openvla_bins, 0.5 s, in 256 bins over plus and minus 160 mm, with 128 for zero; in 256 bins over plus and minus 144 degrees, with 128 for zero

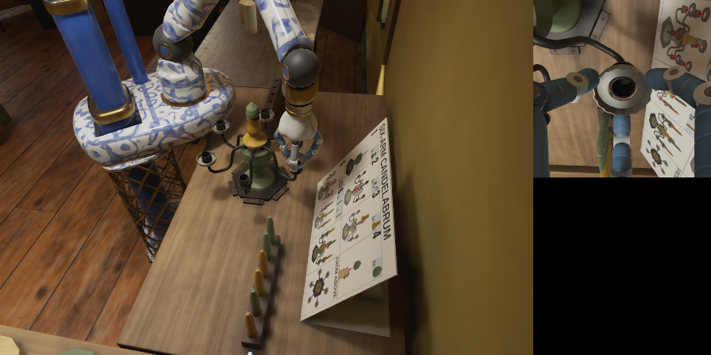R 74 -50 883, 2 67 74, 76 47 -45, 47, tips 0 -31 146, 27 16 146, -27 16 146. Base. Camera 1551, -5 -69 -72

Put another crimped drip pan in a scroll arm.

128 132 132 128 128 128 58 128 128 128 128 128 128 128 128 128 128 128 128
